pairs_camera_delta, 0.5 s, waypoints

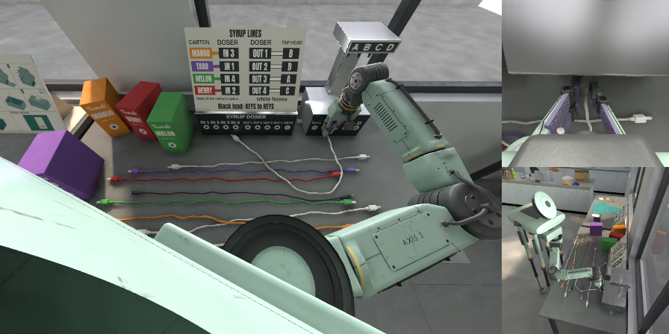R 317 -152 684, 0 36 93, 100 0 0, 15. Base. Head 24 57. Camera 557, 0 -55 -84

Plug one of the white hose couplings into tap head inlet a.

position x=-1 y=-7 z=+7 rotation rx=+1.2 ry=+0.1 rz=+0.0 grip=-6 | base forward=+0 left=+0 turn_left=+0.0 | head pan=+0.1 tilt=-0.1
